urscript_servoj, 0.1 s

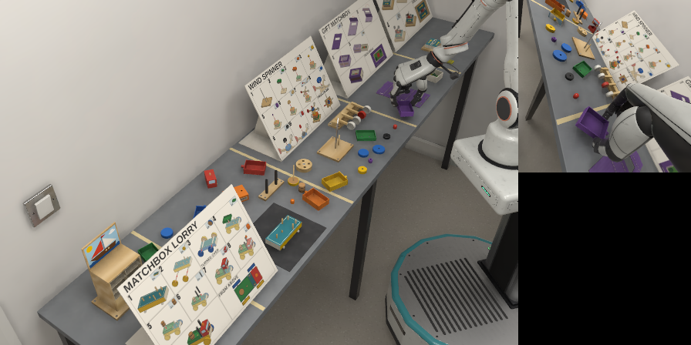R joints 93 23 125 -100 -45 51, 168 -471 50, -2 -15 -99, 98 -22 1, 26, tips 21 32 176, 21 99 178, 9 62 92, -14 58 83, -30 58 75. Torso joints 585. Base. Camera 1138 1134 1279, -18 -73 -66, -97 25 -2
servoj([1.6172, 0.3931, 2.1855, -1.7465, -0.7813, 0.8878])
rq_move(206)
set_thumb([0.021, 0.032, 0.176])
set_index([0.021, 0.099, 0.178])
set_middle([0.009, 0.062, 0.092])
set_ring([-0.014, 0.058, 0.083])
set_little([-0.030, 0.058, 0.075])
set_torso([0.585])
set_base([0.000, 0.000, 0.0000])

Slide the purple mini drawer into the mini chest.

servoj([1.6415, 0.2728, 2.2103, -1.8493, -0.8477, 1.0386])
rq_move(233)
set_thumb([0.021, 0.039, 0.175])
set_index([0.022, 0.093, 0.177])
set_middle([0.009, 0.062, 0.091])
set_ring([-0.014, 0.058, 0.082])
set_little([-0.030, 0.059, 0.074])
